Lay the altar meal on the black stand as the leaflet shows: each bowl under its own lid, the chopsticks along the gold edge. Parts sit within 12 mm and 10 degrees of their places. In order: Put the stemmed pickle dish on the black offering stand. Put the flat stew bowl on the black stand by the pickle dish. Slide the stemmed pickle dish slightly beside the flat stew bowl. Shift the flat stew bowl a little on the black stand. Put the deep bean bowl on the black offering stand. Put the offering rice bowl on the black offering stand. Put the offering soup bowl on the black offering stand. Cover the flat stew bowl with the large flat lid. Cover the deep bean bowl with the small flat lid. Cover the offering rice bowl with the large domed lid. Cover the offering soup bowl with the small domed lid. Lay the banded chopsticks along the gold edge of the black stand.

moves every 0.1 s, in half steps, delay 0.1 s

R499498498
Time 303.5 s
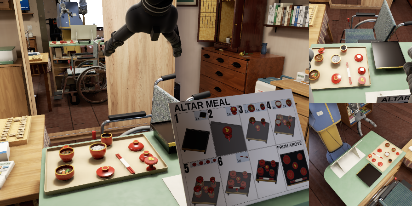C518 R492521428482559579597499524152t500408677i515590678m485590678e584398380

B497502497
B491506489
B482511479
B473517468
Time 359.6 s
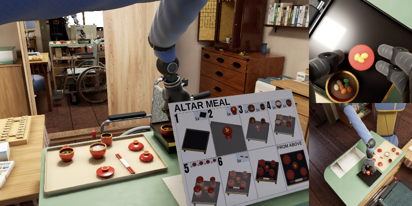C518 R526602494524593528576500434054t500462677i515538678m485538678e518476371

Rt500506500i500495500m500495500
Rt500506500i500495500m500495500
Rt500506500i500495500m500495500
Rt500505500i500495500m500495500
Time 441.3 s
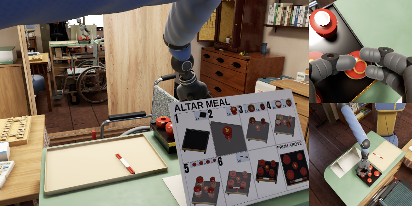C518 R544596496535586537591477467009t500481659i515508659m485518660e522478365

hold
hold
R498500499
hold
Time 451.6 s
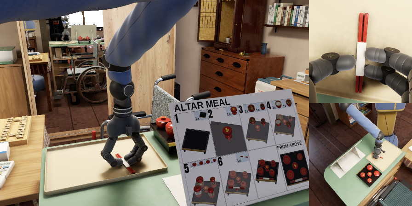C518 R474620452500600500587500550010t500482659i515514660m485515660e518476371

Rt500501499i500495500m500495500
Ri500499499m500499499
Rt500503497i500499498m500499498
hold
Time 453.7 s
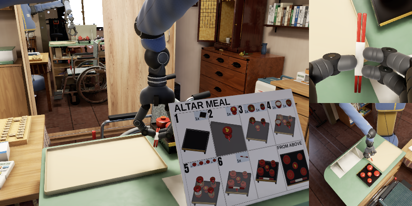C518 R505595455501600499599499484007t500483659i515512660m485513660e524467358

R541476519499540496500
R540478521499540496500
R540480523499538498500
R539480526499538498500
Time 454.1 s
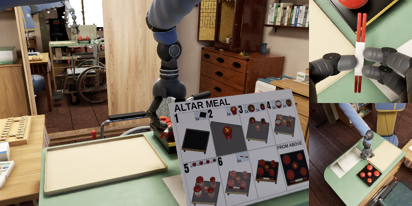C518 R514591460501600497590498456007t500483659i515513660m485513660e523468360

R540482528499538496500
R539486532501538496500
R540492534501538498500e481516539
R540496536499538498500
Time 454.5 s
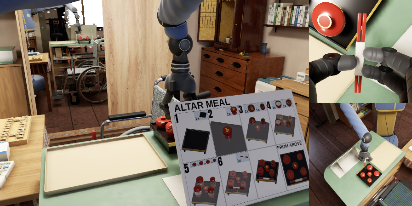C518 R523588466501600497573497432007t500483659i515513660m485513660e520470365

R537506541499538496500t500503499i500496497
R534518542501538496500
R527534536501536496500
R521544527501534498500
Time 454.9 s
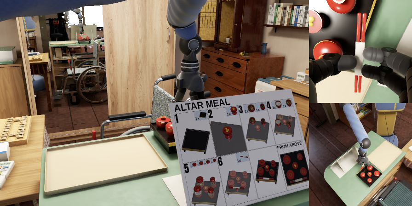C518 R531592475501600496551496414007t500483659i515512660m485512660e515477375

R509548516501526498500
R502540508501520498500
R498520501
R498504499
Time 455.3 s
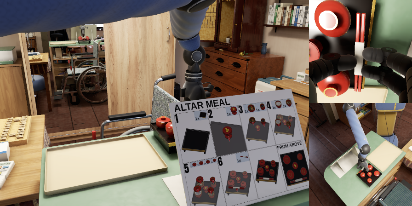C518 R534601479501600495534495406007t500483659i515512659m485512660e513484379

R496496499499500498500
R496496499
hold
hold
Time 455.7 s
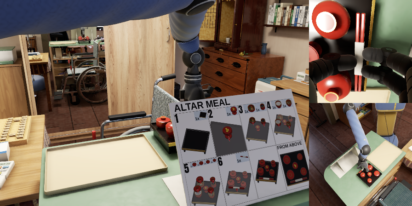C518 R534601479502600495534495406007t500483659i515512659m485512660e513484379

hold
R499514496502502499500t500504498i500498500
R498530494502504499500
R498534494
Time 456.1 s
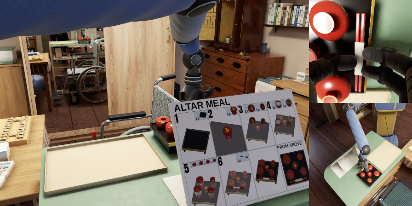C518 R534605478502600496532495405006t500483659i515512660m485512660e514486379

R498524499
R496512499
R496502499
hold
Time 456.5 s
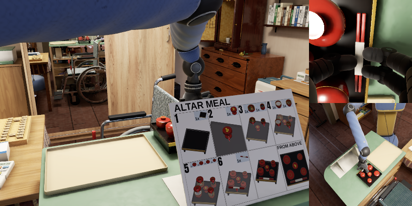C518 R534609478502600496532495405007t500483659i515512660m485513660e514489379

hold
hold
R498496499t500503498
Rt500501500i500499500m500499500
Rt500499500i500501500m500501500
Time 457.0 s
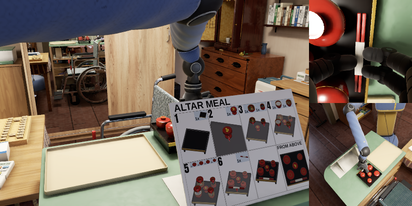C518 R534609478502600496532496405007t500483659i515512660m485512660e514489379

Rt500498500i500502500m500503500
Rt500496500i500504500m500504500
Rt500496500i500507500m500506500
Rt500497499m500505500
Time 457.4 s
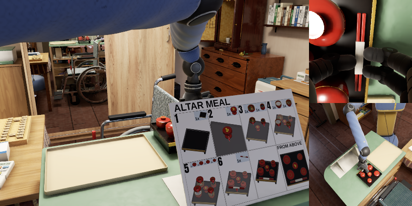C518 R534609478502600496532496405012t500481659i515515660m485515660e514489379

Rt500499499
hold
hold
R498494499
R498480499
